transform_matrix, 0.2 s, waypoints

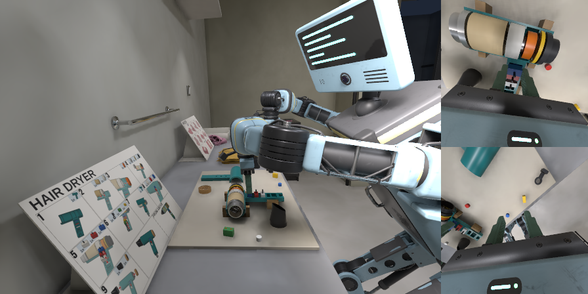R 432 -269 181, 0 1 -100, -41 -91 -1, 41. L 512 -10 80, -6 3 -100, 11 -99 -4, 29. Base. Camera 441 748 424, 21 -95 -23, -98 -21 -5
right matrix: 0.910 -0.415 0.004 0.432 -0.415 -0.910 0.005 -0.269 0.002 -0.006 -1.000 0.181; gripper: 0.041
left matrix: 0.992 0.115 -0.060 0.512 0.117 -0.993 0.030 -0.010 -0.056 -0.037 -0.998 0.080; gripper: 0.029
base: 0.000 0.000 0.000

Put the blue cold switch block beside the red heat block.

right matrix: 0.914 -0.407 -0.001 0.432 -0.407 -0.914 -0.001 -0.269 0.000 0.002 -1.000 0.182
left matrix: 0.991 0.126 -0.054 0.514 0.127 -0.991 0.028 -0.012 -0.050 -0.035 -0.998 0.076; gripper: 0.024
